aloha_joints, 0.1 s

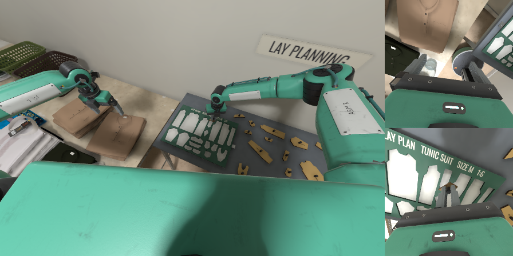R joints 85 19 -121 82 89 -56 54, 610 -95 73, 1 0 -100, 18 -98 0, 10. L joints 67 77 -76 113 -98 85 -144, 485 439 249, 0 0 -100, 0 -100 0, 110. Torso joints 821. Base. Camera 124 7 746, 51 4 -86, 7 -100 0
[1.178, 1.351, -1.319, 1.978, -1.702, 1.480, -2.519, 1.00, 1.482, 0.338, -2.117, 1.431, 1.548, -0.980, 0.947, 0.10, 0.821, 0.000, 0.000, 0.000]

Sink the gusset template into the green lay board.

[1.178, 1.351, -1.319, 1.978, -1.702, 1.480, -2.519, 1.00, 1.495, 0.326, -2.140, 1.490, 1.531, -0.966, 0.712, 0.00, 0.821, 0.000, 0.000, 0.000]
